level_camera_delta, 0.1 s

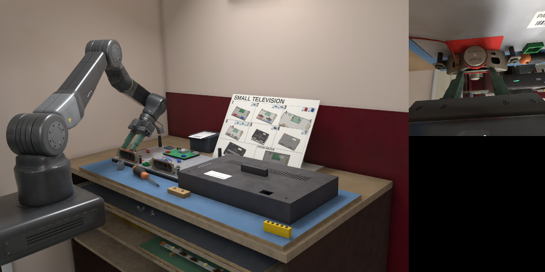R -326 396 1557, -51 70 -51, 71 0 -71, 49. Base. Camera 482, -1 23 97, 100 4 0

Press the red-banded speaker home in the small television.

R503501502501500498501 B500500500
